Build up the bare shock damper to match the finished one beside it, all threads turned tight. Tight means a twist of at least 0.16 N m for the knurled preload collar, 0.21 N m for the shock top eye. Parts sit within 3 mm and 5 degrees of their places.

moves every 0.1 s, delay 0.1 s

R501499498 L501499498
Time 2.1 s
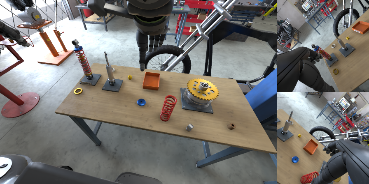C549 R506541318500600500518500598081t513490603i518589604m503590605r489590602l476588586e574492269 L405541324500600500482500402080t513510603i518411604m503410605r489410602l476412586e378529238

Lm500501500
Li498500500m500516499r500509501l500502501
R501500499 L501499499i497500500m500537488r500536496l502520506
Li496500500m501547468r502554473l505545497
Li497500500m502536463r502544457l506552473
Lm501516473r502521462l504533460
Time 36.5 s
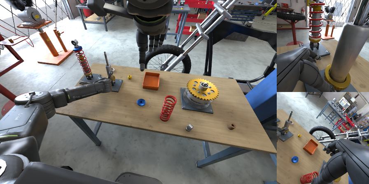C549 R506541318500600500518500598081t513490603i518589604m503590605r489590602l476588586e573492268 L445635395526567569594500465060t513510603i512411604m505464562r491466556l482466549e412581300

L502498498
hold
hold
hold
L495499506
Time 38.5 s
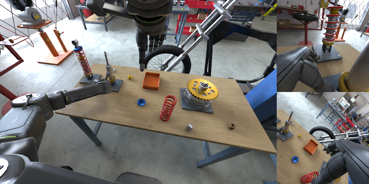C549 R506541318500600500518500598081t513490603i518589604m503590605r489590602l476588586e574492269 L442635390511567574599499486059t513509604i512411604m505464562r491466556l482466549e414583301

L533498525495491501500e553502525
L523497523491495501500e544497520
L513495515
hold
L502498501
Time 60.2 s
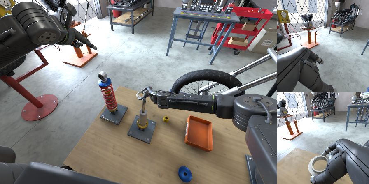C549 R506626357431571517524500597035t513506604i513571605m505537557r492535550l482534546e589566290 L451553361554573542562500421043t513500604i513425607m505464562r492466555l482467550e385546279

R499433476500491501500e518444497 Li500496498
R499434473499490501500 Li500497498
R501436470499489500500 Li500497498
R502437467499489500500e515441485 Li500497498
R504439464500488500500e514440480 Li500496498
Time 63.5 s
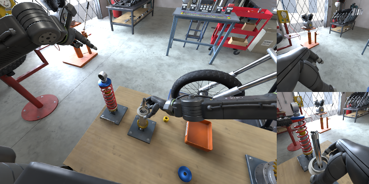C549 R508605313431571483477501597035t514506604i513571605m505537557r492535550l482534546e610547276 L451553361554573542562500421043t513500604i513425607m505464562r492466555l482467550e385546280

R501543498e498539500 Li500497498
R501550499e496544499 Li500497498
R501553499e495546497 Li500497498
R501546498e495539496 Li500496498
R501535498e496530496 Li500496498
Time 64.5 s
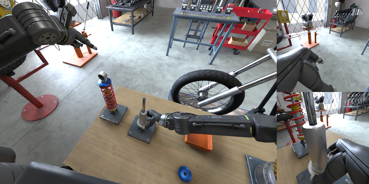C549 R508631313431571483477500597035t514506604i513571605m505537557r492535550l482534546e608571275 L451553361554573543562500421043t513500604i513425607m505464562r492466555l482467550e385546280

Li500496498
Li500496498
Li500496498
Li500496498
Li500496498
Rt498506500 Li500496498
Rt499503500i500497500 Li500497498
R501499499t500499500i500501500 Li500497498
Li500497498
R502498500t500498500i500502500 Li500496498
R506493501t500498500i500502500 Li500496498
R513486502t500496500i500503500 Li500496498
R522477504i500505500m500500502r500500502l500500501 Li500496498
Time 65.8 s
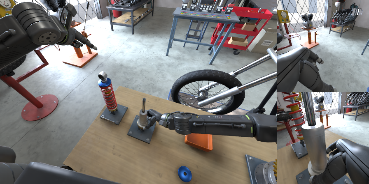C549 R508630313431571483477501597039t514504604i513573605m505537557r492535550l482534546e609570275 L451553361554573542562500421043t513500604i513425607m505464562r492466555l482467550e385546280

R529470505501499500500t499497500m500500504r500499503 Li500497498
R538471511501494500500m500500504r500498503 Li500497498
R546476519501486500500m500500503r500499503l500500501 Li500497498
R554486529500481499500m500500502l500500501 Li500496498
R559494536501478499500r500501502l501499503e483451516 Li500496498
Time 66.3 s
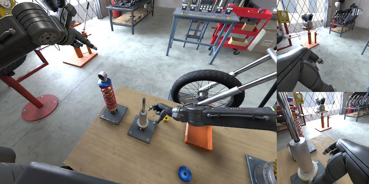C549 R522620318433571478469500595045t513500604i513578605m505537561r492533554l482534547e613548273 L451553361554573543562500421043t513500604i513425607m505464562r492466555l482467550e385546280

R561502540501478498500e483478516 Li500496498
R561510539501478498500e485508517 Li500496498
R556521533500479497500l500500501e487530516 Li500496498
R548533526500481498500e484548516 Li500496498
R532538514500485498500e485550513 Li500497498
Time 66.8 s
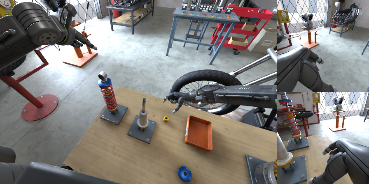C549 R546623333443572460441499581045t513500605i513578605m505537562r492534555l482533550e607550279 L451553361554573543562500422043t513500604i513425607m505464562r492466555l482467550e385546280

R515537502500489499500e487543508 Li500497498
R502527496500494499500e491529505 Li500497498
R498515495 Li500496498
Li500496498
Li500496498
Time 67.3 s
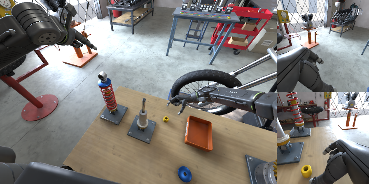C549 R552635335450573453432500573045t513500605i513578605m505537562r492534555l482533550e604561281 L451553361554573542562500422043t513500604i513425607m505464562r492466555l482467550e385546279

Li500496498
Li500497498
Li500497498
R499501497t500503500i500496500 Li500497498
R493509493t500509500i500491500 Li500496498
R487518487t500512500i500489500 Li500496498
R483525484t500504500i500496500l500500499 Li500496498
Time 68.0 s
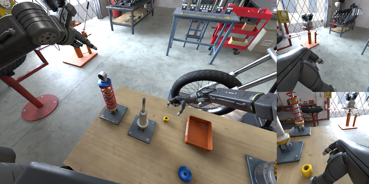C549 R550637334450573453432500573037t513505605i513572605m505537562r492534555l482533550e604563281 L451553361554573542562500421043t513500604i513425607m505464562r492466555l482467550e385546280

R482526483t500508500i500492500m500500498r500500498l500500498 Li500496498
R484523484t500501500i500498500m500500501r499500500l500499500 Li500496498
R486519486t500502500m500500501r500500501l500500501 Li500496498
R491513490t500502500i500498500m500500501r500500501l500500501 Li500497498
R494508493t500501500i500501500 Li500497498
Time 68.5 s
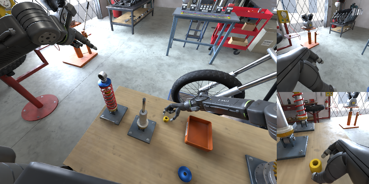C549 R544647328450573453432500573027t513511605i513566605m505536563r492534555l482532550e603568281 L451553361554573542562500421043t513500604i513425607m505464562r492466555l482467550e385546280

R497504496 Li500497498
Li500496498
Li500496498
Li500496498
Li500496498
Li500497498
Li500497498
Li500497498
Rt500503500i500497500 Li500496498
Rt500505500i500495500 Li500496498
Li500496498
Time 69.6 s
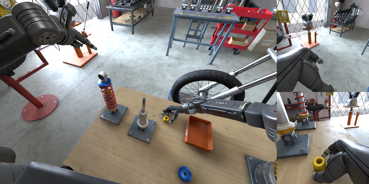C549 R543648327450573453432500573025t513514605i513565605m505537562r492534555l482533550e603569280 L451553361554573542562500421043t513500604i513425607m505464562r492466555l482467550e385546280

Rt500505500i500495500 Li500496498
Rt500504500i500495500 Li500496498
Rt500504500i500495500 Li500496498
Rt500505500i500495500 Li500497498
Rt500502499i500498499 Li500497498
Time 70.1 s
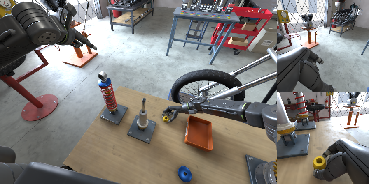C549 R543648327450573453432500573016t513519605i513559606m505536562r492534555l482533550e603569280 L451553361554573542562500421043t513500604i513425607m505464562r492466555l482467550e385546280

Rt500506498i501494498m500500499r500500499l500500499 Li500497498
Rt500510497i501489497m500500497r500500497l501500498 Li500496498
Rt500512497i501488497 Li500496498
Rm500500497l501500498 Li500496498
Rt501511498m500500497r500500498l501500498 Li500496498
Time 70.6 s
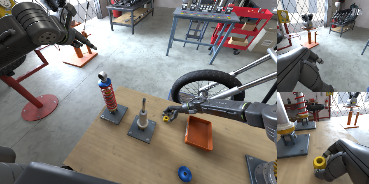C549 R543648327450573453432500573014t512521604i513557605m505537560r492534553l483533548e603569280 L451553361554573542562500421043t513500604i513425607m505464562r492466555l482467550e385546280

Rr500500498 Li500497498
Rm500500497r500500498l500500498 Li500497498
Li500497498
Rm500500498r500500498l500500498 Li500496498
Rm500500498r500500498 Li500496498
Li500496498
Li500496498
R500498499t502511497m500501499r500501499l500501499 Li500496498
R500487499 Li500496498
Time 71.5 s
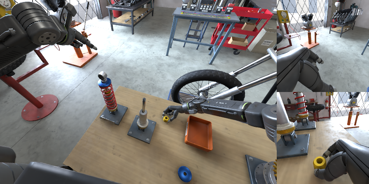C549 R543648327450573453432500573014t512521604i512557605m505537554r492534549l483533544e603569280 L451553361554573542562500421043t513500604i513425607m505464562r492466555l482467550e385546280

R500473498 Li500497498
R498456497 Li500497498
R496443496m500500499r499501499l500501499 Li500497498
R491435494e515457491 Li500496498
R486431492500499500500e513456489 Li500496498
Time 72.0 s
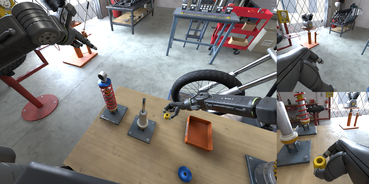C549 R542634326450573454432500573014t513521604i512557605m505538553r492535548l482534543e608556278 L451553361554573542562500421043t513500604i513425607m505464562r492466555l482467550e385546279

R482430490e509456490 Li500496498
R479430489e505453490 Li500496498
R477431487 Li500496498
R475431487 Li500497498
R474432487 Li500497498
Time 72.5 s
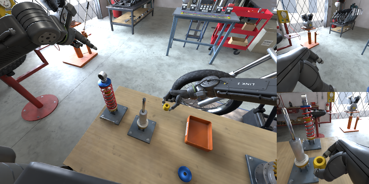C549 R535608323451574454432500573014t513521604i512557605m505538552r491535547l482535543e610540275 L451552361554573542562500421043t513500604i513425607m505464562r492466555l482467550e385546280

R473432487 Li500497498
R472433487 Li500496498
R471435488 Li500496498
R468440489t500511498r500501499 Li500496498
R465449490 Li500496498
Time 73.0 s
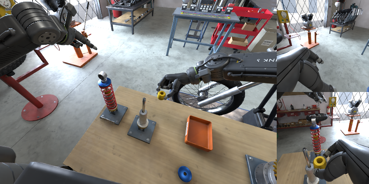C549 R522578318451573453431500573014t513521604i512557605m505538552r491535547l482535543e606518270 L451552361554573542562500421043t513500604i513425607m505464562r492466555l482467550e385546280

R463469489 Li500496498
R464491488 Li500497498
R474511490 Li500497498
R486521494 Li500497498
R495518497 Li500496498
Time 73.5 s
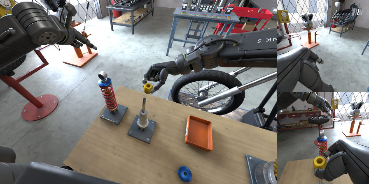C549 R509570314451573453431500573014t513521604i512557605m505538552r491536547l482535543e600513273 L451552361554573542562500422043t513500604i513425607m505464562r492466555l482467550e385546280

R500511497 Li500496498
Li500496498
R501501498 Li500496498
Li500496498
Li500497498
